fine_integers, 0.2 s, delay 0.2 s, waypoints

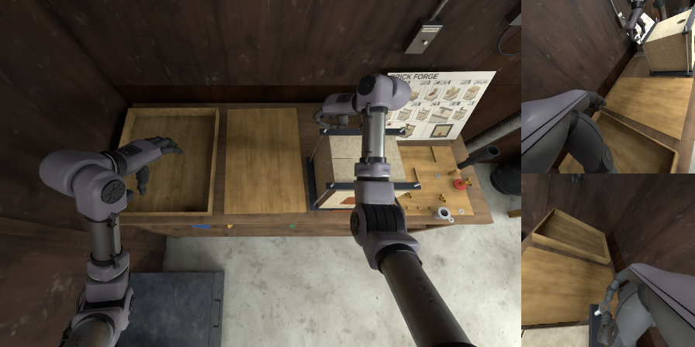R 640 -219 293, 0 0 -100, 50 87 0, 8, tips 15 29 108, 22 59 110, 5 45 65, -12 42 57, -28 40 52. L 450 271 361, 0 0 -100, -86 50 0, 96, tips 15 25 117, 27 -118 116, 5 -119 117, -17 -119 114, -42 -113 95. Base. Head 0 68. Camera 216 0 934, 37 0 -93, 0 -100 0
63994,-21923,29334,-8100,-30326,4,807,1532,2880,10813,2196,5903,10966,500,4470,6468,-1168,4205,5685,-2760,3953,5165,45028,27056,36091,-15657,27197,29,9600,1501,2545,11685,2736,-11821,11631,500,-11912,11703,-1747,-11948,11378,-4214,-11282,9541,0,0,0,-13,11950

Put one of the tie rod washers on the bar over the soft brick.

64027,-21918,29161,-8148,-30305,-12,0,1585,3170,10712,2200,5588,10774,500,4478,6469,-1145,4115,5766,-2727,3915,5202,45047,27042,36051,-15733,27170,19,9537,1494,2503,11735,2759,-11899,11550,500,-11980,11771,-1738,-11947,11381,-4214,-11438,9396,32,-29,-1,-16,11949
